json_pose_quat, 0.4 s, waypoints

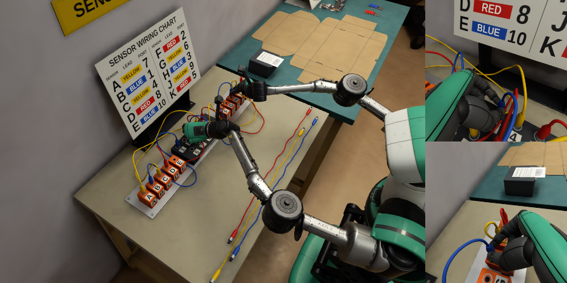R 793 -178 946, 70 9 -71, 5 -100 -7, 1, tips 13 34 125, 17 55 127, 7 45 63, -10 43 55, -22 42 50. L 831 82 925, 50 -44 -75, -71 -70 -6, 0, tips 16 -37 123, 16 -59 125, 7 -45 63, -10 -43 55, -22 -42 51. Base. Camera 346 692 1805, 33 -53 -78, -84 -55 2
{"right": {"position": [0.793, -0.178, 0.946], "rotation": [0.043, -0.925, -0.007, -0.378], "gripper": 0.001, "thumb": [0.013, 0.034, 0.125], "index": [0.017, 0.055, 0.127], "middle": [0.007, 0.045, 0.063], "ring": [-0.010, 0.043, 0.055], "little": [-0.022, 0.042, 0.050]}, "left": {"position": [0.831, 0.082, 0.925], "rotation": [0.111, 0.859, -0.369, 0.337], "gripper": 0.000, "thumb": [0.016, -0.037, 0.123], "index": [0.016, -0.059, 0.125], "middle": [0.007, -0.045, 0.063], "ring": [-0.010, -0.043, 0.055], "little": [-0.022, -0.042, 0.051]}, "base": [0.000, 0.000, 0.000]}

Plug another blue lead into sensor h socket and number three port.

{"right": {"position": [0.793, -0.178, 0.940], "rotation": [0.043, -0.926, -0.007, -0.375], "gripper": 0.000, "thumb": [0.019, 0.069, 0.110], "index": [0.023, 0.022, 0.109], "ring": [-0.010, 0.044, 0.055]}, "left": {"position": [0.832, 0.083, 0.919], "rotation": [0.111, 0.861, -0.369, 0.333], "thumb": [0.019, -0.065, 0.111], "index": [0.022, -0.031, 0.112], "ring": [-0.010, -0.043, 0.056]}}
